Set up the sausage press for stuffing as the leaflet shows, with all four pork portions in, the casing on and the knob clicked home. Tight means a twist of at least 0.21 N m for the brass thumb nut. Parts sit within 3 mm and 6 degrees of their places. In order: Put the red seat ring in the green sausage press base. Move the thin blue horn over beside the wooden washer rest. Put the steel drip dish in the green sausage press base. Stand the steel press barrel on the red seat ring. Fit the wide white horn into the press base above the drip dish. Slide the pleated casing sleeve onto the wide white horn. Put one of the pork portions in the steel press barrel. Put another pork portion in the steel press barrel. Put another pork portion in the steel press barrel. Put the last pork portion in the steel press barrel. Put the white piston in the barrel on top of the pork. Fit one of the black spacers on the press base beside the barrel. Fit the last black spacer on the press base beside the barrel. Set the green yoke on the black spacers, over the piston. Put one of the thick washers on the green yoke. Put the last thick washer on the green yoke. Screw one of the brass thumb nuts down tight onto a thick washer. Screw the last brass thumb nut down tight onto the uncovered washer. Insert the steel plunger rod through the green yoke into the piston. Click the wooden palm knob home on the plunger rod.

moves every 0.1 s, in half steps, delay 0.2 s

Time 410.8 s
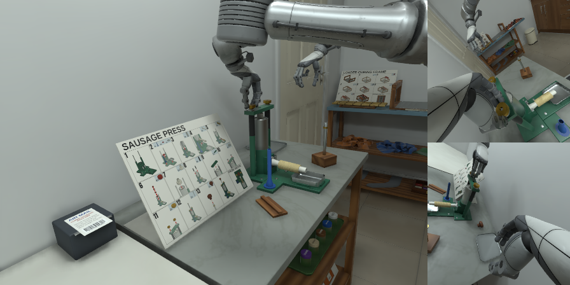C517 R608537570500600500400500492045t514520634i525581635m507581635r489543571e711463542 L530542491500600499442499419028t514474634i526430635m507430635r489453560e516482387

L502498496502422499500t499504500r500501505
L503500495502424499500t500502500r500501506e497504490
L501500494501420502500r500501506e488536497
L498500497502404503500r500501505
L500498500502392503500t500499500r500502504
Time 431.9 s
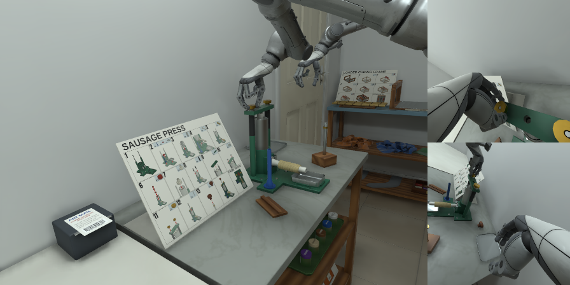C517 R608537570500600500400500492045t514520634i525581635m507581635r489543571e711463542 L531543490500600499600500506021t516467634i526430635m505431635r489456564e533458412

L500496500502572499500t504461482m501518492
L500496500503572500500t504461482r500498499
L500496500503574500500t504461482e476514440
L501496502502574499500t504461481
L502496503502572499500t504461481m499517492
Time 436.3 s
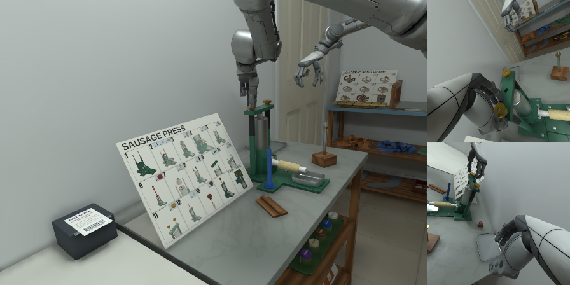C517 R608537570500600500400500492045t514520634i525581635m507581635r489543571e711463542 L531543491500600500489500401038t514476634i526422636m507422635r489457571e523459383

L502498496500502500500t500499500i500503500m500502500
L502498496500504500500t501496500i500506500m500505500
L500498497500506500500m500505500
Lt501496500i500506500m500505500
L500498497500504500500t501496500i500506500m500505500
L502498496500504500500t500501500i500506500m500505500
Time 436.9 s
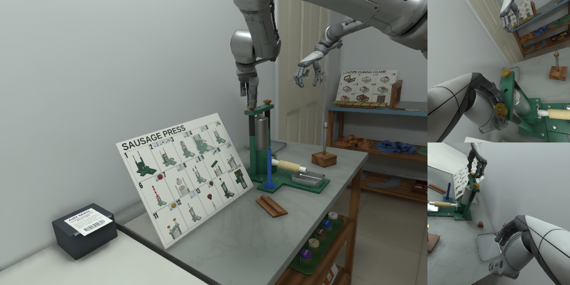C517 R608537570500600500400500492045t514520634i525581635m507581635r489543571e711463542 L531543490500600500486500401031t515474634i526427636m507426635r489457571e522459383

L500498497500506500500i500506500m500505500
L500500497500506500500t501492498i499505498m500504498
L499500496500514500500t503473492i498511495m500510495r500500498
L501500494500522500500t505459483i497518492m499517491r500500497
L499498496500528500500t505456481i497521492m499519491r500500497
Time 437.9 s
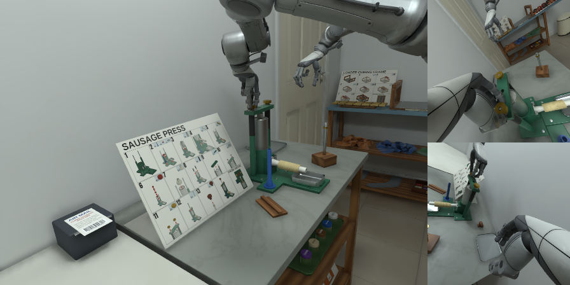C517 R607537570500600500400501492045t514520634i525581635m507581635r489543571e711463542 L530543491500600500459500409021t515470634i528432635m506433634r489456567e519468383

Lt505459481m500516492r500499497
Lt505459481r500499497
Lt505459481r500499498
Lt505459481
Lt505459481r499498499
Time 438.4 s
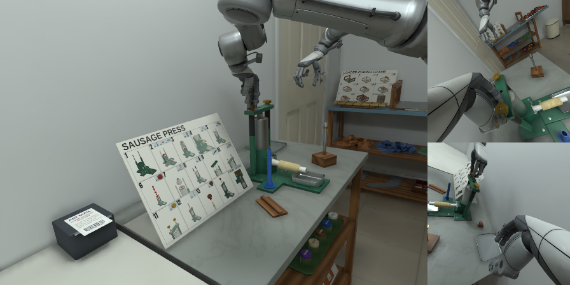C517 R608537570500600500400500492045t514520634i525581635m507581635r489543571e711463542 L531543491500600500453500412021t515470634i524432636m506433634r489455562e518470384

Lt504459481
Lt504459481
Lt504459481
L505498496500502500500t504459481
L505498496498508501500t504459481
L505498496498516501500t504459481
L505498496500522500500t504459481
L506498495500524500500t504459481
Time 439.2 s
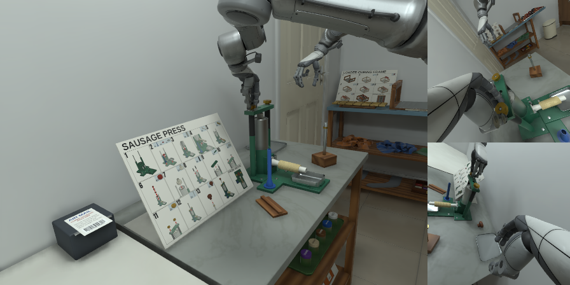C517 R608537570500600500400501492045t514520634i525581635m507581635r489543571e711463542 L531543491500600500449500414021t515470634i524432636m507434634r488453560e518471385

L505498493500524500500t504459481m499515493
L506498495500524500500t504459481
Lt503459481i498526489
Lt503459481
Lt503459481
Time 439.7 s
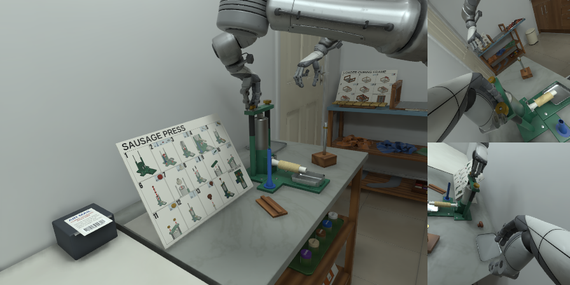C517 R607537570500600500400501492045t514520634i525581635m507581635r489543571e711463542 L530543491500600500434500425021t515470634i524431636m505435634r488453560e517477387

L506498495500504500500t503459481
Lt503459481
Lt503459481i496525490
Lt502459481
Lt502459481
Lt502459481
Lt502459481
R502498496t500502500m500499500 Lt501468488i497519493m501511495
R503500488500494500500t501505500i500496500m500496500 L505496496t500489497i499507498m501504498
R502504476500488500500m500496500 L505494496t500501500i500499500m500499500
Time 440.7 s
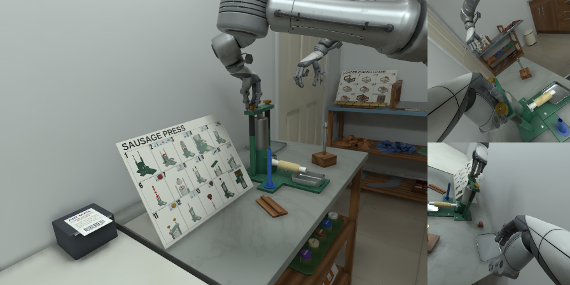C517 R607537570501600500400501492045t514520634i525581635m507581635r489543571e711463542 L530543491500600500433500426020t515469633i526432636m504435634r488453560e517477387

R502510463500482500500t501504500m500496500 L505492496
R503514452500474500500t501503500i500497500m500496500 L505488496i500499500
R503518442500468500500i500497500 L502478496t500499500i500499500m500500499
R502518438500466500500t500508499i500497500m500497499r500500499 L501466494t500501499i500497500m500498499e505484506
R503522432500464500500t500499500i500501500m500500501r501500500 L496456488498496501500t499505500i500493500m500493500r500501503e506474495
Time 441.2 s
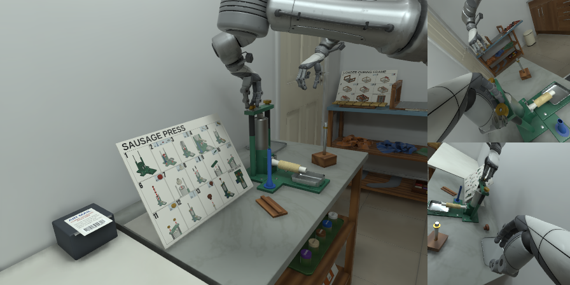C517 R608539563501600500402501479035t514525634i525577635m507576635r489543571e712464543 L531542491500600500432500426026t515473634i526430636m504432635r488453560e517477388

R501520433498462501500t500501500i500501500m500499500r501500500 L490456477498492501500t499508500i500491500m501489501r501503506e504476482
R503522432497462500500t500509498i500495499m500495499r500500498 L480472458500484500500i500491500m502490501r501503507e498482456
R501520433499464498500t500499500i500500501m499500500r499500500 L470494439500476500500m502493501r501502507e495488435
R500520432500464500500t500501500i500501500m499500500 L462508426500468500500r500500505e497488421
R503522432500462500500t499494501i500502501m500503501 L459516418500466500500e501488413
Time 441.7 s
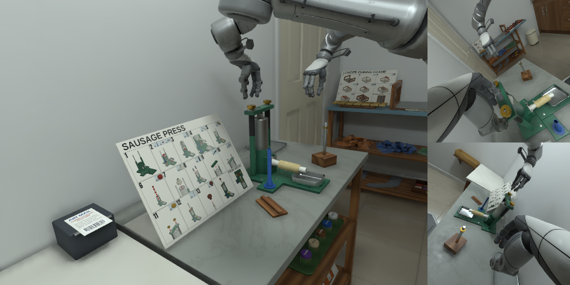C517 R609545547500600500415500447028t515530634i525575635m507573635r490543571e709466544 L529533486499600500437499422041t514478634i526421636m505422635r489456566e518471382

R503522432497462500500r500500501 L458518416502464499500r500500502e503494414
R502522435497464500500 L458520416499464498500e509494417
R504522436500464500500m500501500 L458520416499464498500e513494419
R503522439500466500500 L459520418500466500500e515496422
R502524448500470500500 L459518418500466500500e517498428
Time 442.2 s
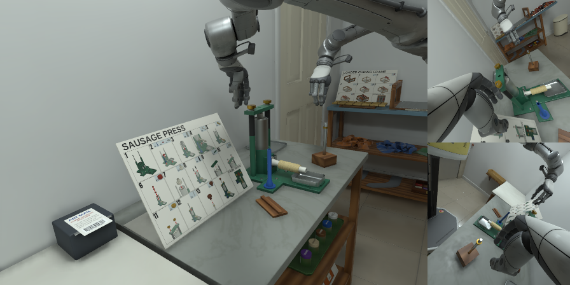C517 R609552529500600500439500421030t515528634i525575636m507574635r489543571e702468547 L517537465500600500465500406045t514480634i526418636m506419635r489456571e519468357

R502530458500476500500 L461518421498468501500
R502532473498484501500 L467516432498472501500
R502532486497490500500 L473512443500476500500
R502524496e481508505 L480508458500482500500
R503516498500498500500 L487506470498486501500
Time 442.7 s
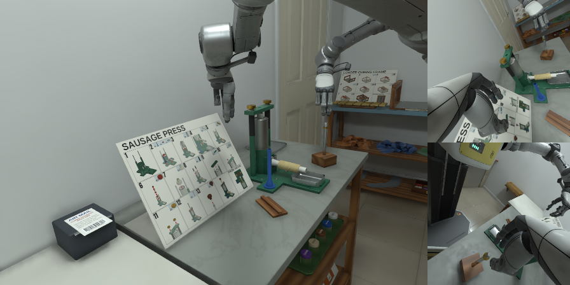C517 R609560516500600500460500408031t515528634i525575636m507574635r489543572e694471549 L506542444501600500495500400045t514480634i526418636m506419635r490457571e524467337

R502506499 L491504479498490501500
R502504499 L495502487
L499500493500498500500
hold
L500498497
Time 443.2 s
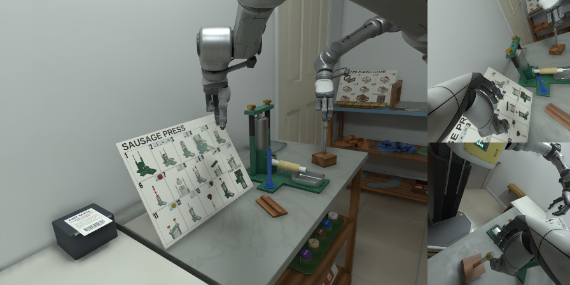C517 R609564516500600500463500407031t515528634i525575636m507574635r489543572e691473550 L502544436501600499507499400045t514480634i526418636m506419635r490457571e526468330

hold
hold
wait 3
R504500502 L503500500
hold
L503500500
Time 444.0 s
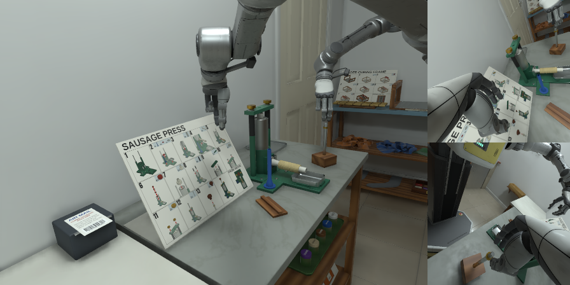C517 R609564516500600500463500407031t515528634i525575636m507574635r489543572e691473550 L502544436501600499508499400045t514480634i526418636m506419635r490457571e527468330

L503498500
hold
R503502498
R503516498
R502530499
R500542500
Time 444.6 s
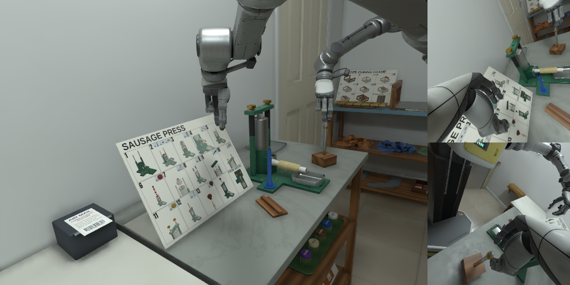C517 R609564516500600500463500407031t515528634i525575636m507574635r489543572e692473550 L502544436501600499508499400045t514480634i526418636m506419635r490457571e526469330

R502548499
R502546499e477520506
R502538499
R503526498
R504516499
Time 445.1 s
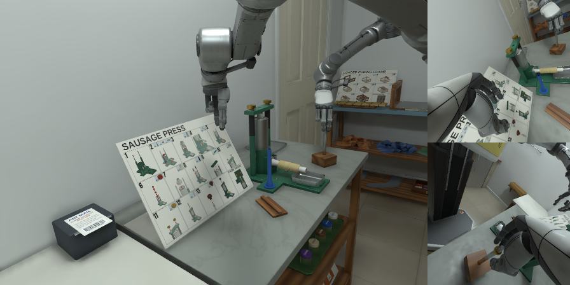C517 R609576516500600500463500407031t515528634i525575636m507574635r489543572e688478551 L502544436501600499508499400045t514480634i526418636m506419635r490457571e526469330

R503506500
hold
hold
Rt500501500i500498500m500499500
Rt501504500i500494500m500495500
hold
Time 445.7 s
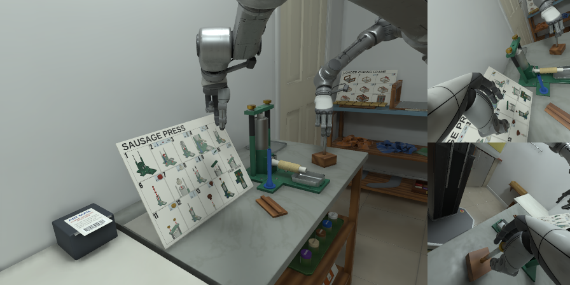C517 R609580516500600500463500407031t515528634i525575636m507574635r489543572e686480552 L502544436501600499508499400045t514480634i526418636m506419635r490457571e526469330

Ri500494500m500495500
Rt500503501i500494500m500495500
Ri500494500m500495500
Rt501503500i500494500m500495500
Rt501506500i500494500m500495500
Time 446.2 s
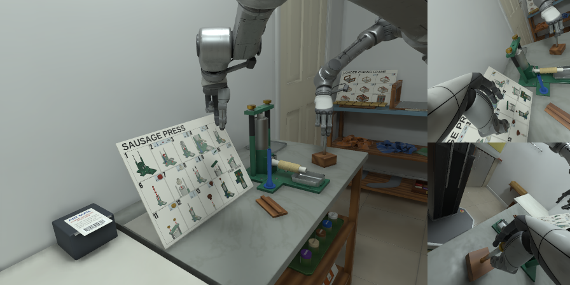C517 R609580516500600500463500407018t515532634i525566636m507567635r489543572e686480552 L502544436501600499508499400045t514480634i526418636m506419635r490457571e526469330

Rt501506500i500494500m500495500
Ri500494500m500495500
Rt501505500i500495500m500495500
Rt500505499i500497499m500498499
R502500499t501511496i499495497m500496497r500500497
